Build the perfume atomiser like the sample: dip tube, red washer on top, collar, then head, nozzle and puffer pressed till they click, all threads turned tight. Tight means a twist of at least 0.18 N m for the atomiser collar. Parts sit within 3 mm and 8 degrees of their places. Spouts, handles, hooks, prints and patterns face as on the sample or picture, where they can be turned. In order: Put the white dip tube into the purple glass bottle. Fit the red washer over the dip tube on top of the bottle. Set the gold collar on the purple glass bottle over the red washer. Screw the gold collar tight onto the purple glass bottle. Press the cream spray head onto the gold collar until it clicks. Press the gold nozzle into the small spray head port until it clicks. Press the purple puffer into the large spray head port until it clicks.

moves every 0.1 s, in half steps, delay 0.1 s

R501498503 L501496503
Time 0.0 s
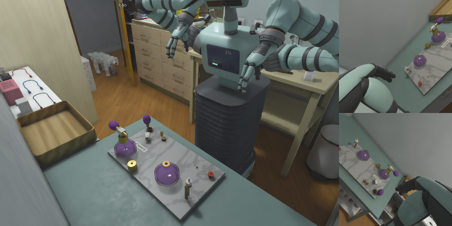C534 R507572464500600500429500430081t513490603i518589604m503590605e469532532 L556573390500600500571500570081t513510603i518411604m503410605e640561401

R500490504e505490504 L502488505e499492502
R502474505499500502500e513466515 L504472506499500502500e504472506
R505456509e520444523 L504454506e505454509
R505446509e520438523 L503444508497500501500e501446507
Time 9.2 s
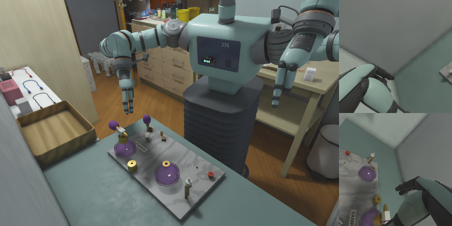C534 R462594403500600500507500400081t513490603i518589604m503590605e429571490 L554555343500600500559500581060t513511603i513412604m505463563e636540371

Rt500511501i500488501m500488500 L483520503500492500500t500488501i500512500
Rt500513500i500488500m500488500 L469538506500486500500t500487500
Rt500511500i500489500m500488500 L455556506500480500500t500488500i500508499
Rt500502500i500499500m500499500 L445572505500476500500t500488500i500512500
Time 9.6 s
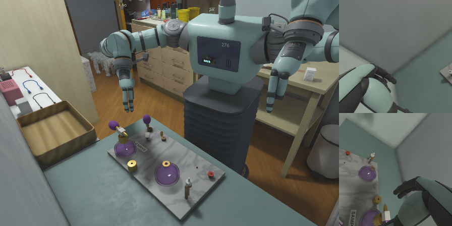C534 R462594403500600500507500400062t513502605i518576606m503577605e429571490 L550560343500600500554500584041t513498605i513426605m505463563e633542369

Rt501516499i500491499m500494499 L438580507500472500500t500495500i500506500
Rt500504500i500497500m500496500 L435584508497470501500t501487499i501514499m500500498
Rt500512499i500492500m500494500 L435584508497472501500t500499500i500502500m500500499
Rt499497500i500501500m500498500 L435582508499472502500t500498500i500502500
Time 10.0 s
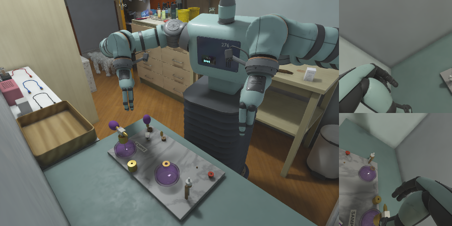C534 R462594403500600500507500400042t513514605i518567605m504570605e429571490 L537578344501600500536500593024t513487604i513436605m505463562e619547362

Ri500501500 L435582508499470502500t500493499i500507499
L437582508500470500500t501478495i502522494m500500498
L438582507500472500500t499500500i500499500m500500501
Rt500499500 L440580506499472502500t499506501i499491502m500500501
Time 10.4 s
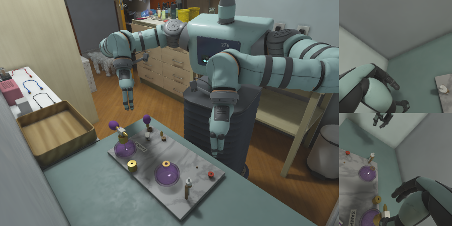C534 R462594403500600500507500400042t513512604i518567605m504568605e429571490 L524595345500600500517500599015t513481604i513443604m505463562e600555358

L447572505499476502500
R503496503 L458560505499480502500t500505501
L474546504499486502500
L490534502e480532506
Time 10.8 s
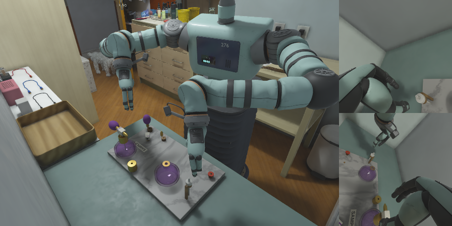C534 R462594403500600500507500400044t512511605i518567605m504568605e429571490 L510614346500600500496500600018t512482604i513439605m505463562e583563359

L499520502e492526503
L502508501
hold
hold
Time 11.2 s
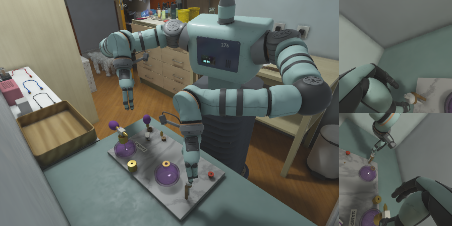C534 R462594403500600500507500400044t512511605i518567605m504568605e429571490 L508619346500600500493500600019t512483605i513439606m505463562e581567360

hold
hold
L504494502
L504492502
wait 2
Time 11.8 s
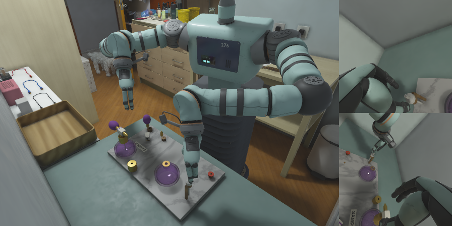C534 R462594403500600500507500400044t512511605i518567605m504568605e429571490 L508619346500600500493500600019t512483605i513439606m505463562e581567360

L504506502
L502516501
L501522503
L502526501
